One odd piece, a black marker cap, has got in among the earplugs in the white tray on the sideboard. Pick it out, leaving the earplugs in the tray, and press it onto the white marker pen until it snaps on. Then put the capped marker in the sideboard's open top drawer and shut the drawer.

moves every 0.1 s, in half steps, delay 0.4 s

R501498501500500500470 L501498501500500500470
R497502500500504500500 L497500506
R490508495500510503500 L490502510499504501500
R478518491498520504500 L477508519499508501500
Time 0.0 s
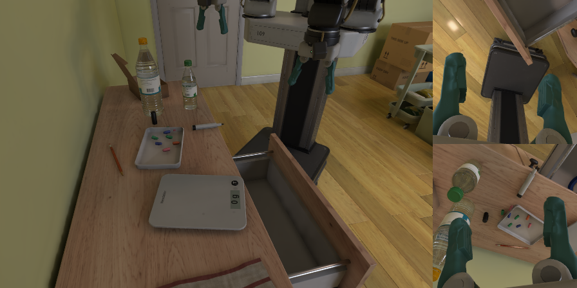C536 R498543454500600500581500442072e533453514 L555560390500600500419500558072e593464444

R465528483497530508500 L462514527497512503500
R455536479498538510500 L448520538498516504500
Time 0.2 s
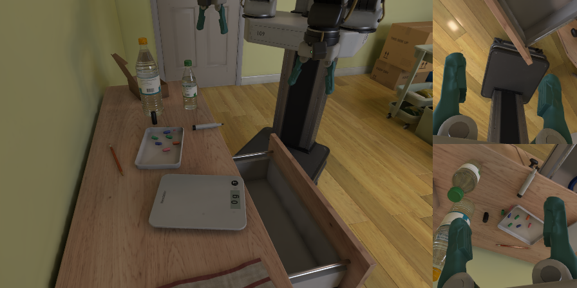C536 R498543454500600500581500442072e533453514 L555560390500600500419500558072e593464444

R453540479498540510500 L441524545497520506500
R451540477497540511500 L435526548497520506500
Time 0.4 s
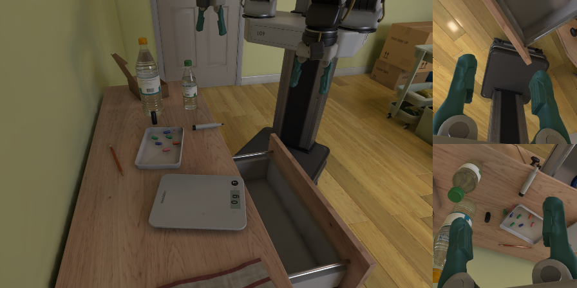C536 R497544453499600500579501438062e532453513 L554560391500600500420500559043e592464444

R451538477497542511500 L433526549497520506500
R451538477497542511500 L432526550497520506500
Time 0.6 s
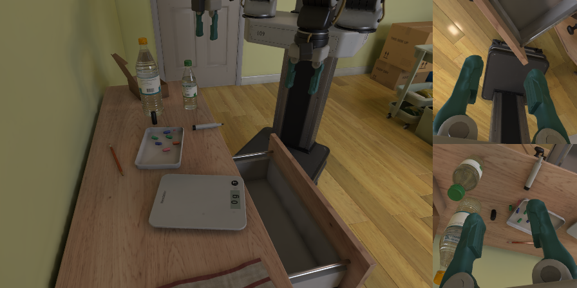C536 R493547451497600500571502430042e530454510 L550562394499600499422500563042e591465445

R451540477497544511500 L433526549497522506500
R453540479497542511500 L432526550497522506500
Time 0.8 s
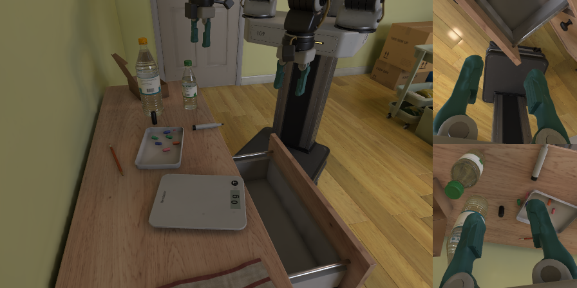C536 R488551449494600500561504421042e528456506 L544565398497600498427499568042e589466445

R453540476497542511500 L435526550497522506500
R451538477497542511500 L435526550497520506500
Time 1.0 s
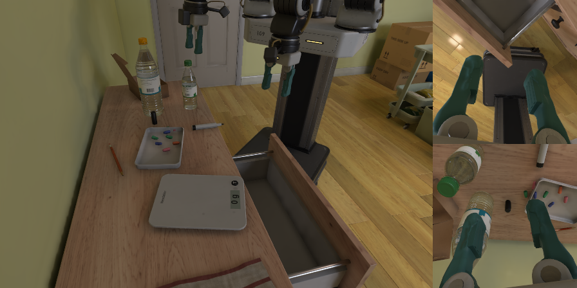C536 R484555447490600501549506413042e526459502 L537568403495600498432498573042e586467446

R451538477498542513500 L433526549496520507500
R453538479498542513500 L433526549494520505500
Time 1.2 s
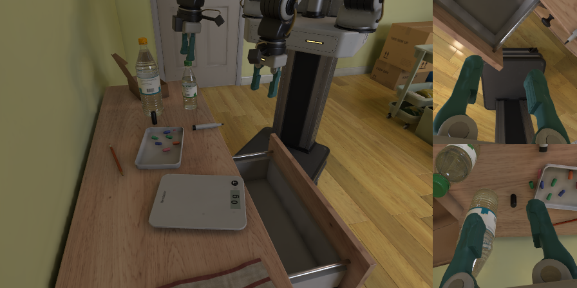C536 R479559444487599502536506407042e524462498 L530570407494600497437498578042e583468446

R453540479497542511500 L433526549496522504500
R454542477497542511500 L435528548497522506500
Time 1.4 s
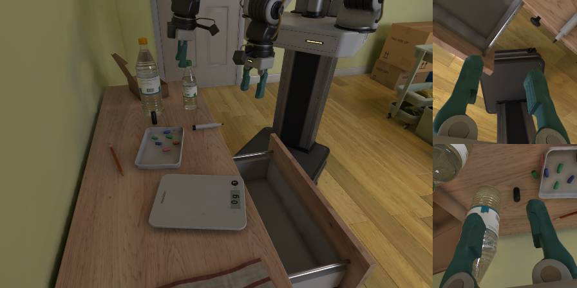C536 R475563443485599503526507404042e522466493 L525572411492600497442498581042e580470447

R457544480497542511500 L436534546497522506500
R461548485497542511500 L445544541496522507500
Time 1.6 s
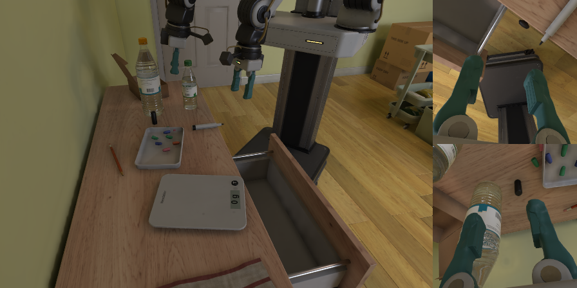C536 R469567440481598505508507401042e520470488 L517576417490599496449498586042e576473448

R465554489497542511500 L451556535496522507500
R472562494497542511500 L462562524497520506500
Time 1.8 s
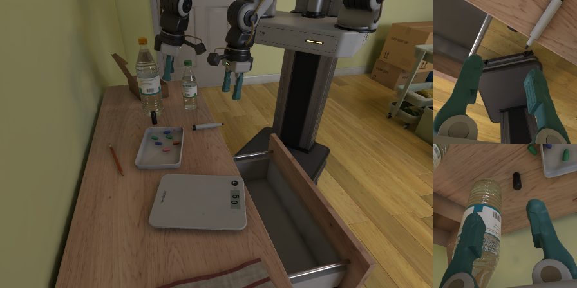C536 R464572438479597508493506400042e519475484 L510579422488599495455499590042e572475449

R476568498497542511500 L474564513497516506500
R486562502498536510500 L489554505498512504500
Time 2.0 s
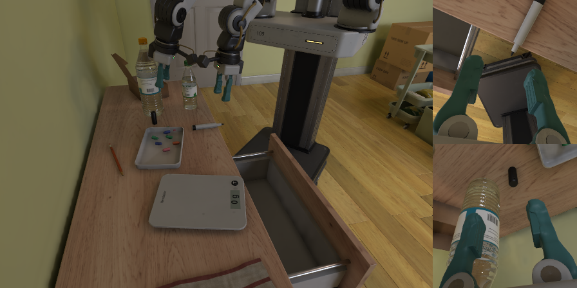C536 R460576436476597510479505402042e517481480 L504582426486599495462499593042e568479450

R491546505498526507500 L496536501498508504500
R498524504498514504500 L501518499
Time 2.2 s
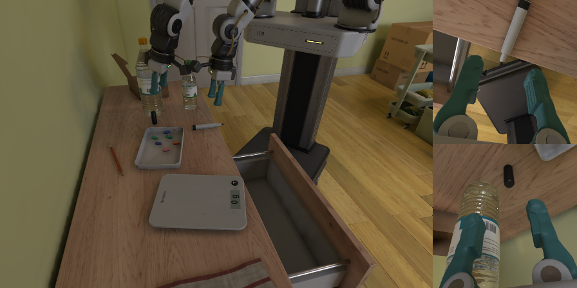C536 R456582435475596513465504406042e516488477 L499588429484599495469500595042e565484451

R500508503
L503500500
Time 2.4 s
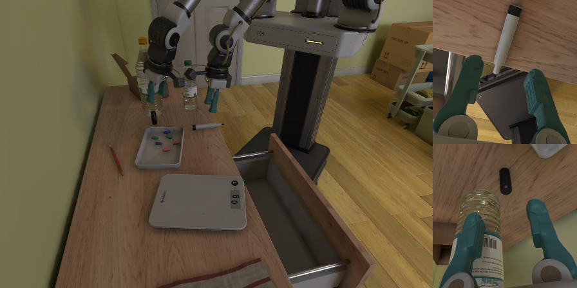C536 R455587434474595515455502411042e515495474 L497593430483598495473500596042e562489450

hold
hold
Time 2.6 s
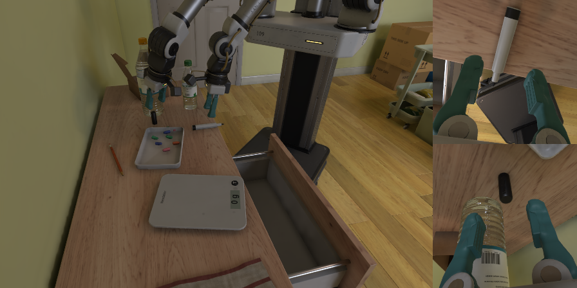C536 R453593435473595518445501416042e514500472 L496598430482598496477500597042e561492450

hold
hold
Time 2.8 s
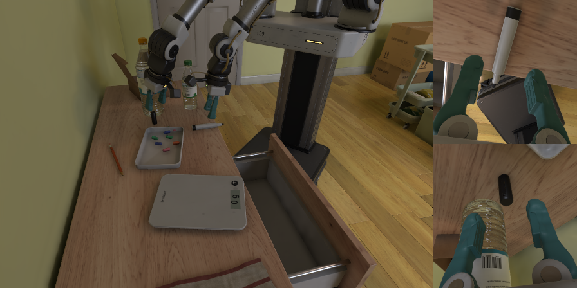C536 R453594435473595518445500417042e514501472 L497599430481598495477500597042e560493450

L503496500
R504496502
L503496500
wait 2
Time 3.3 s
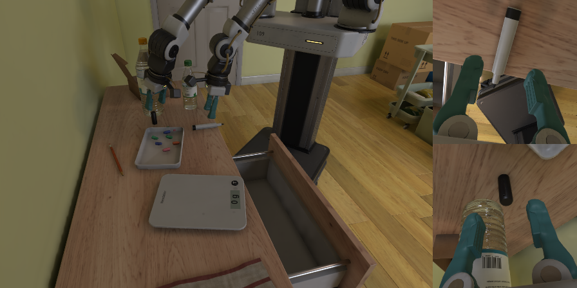C536 R453594435473595518445500417042e514501472 L497599430481598495477500597042e560493450

R501500501500500500492 L503500500500500500492
R499508501 L500510500
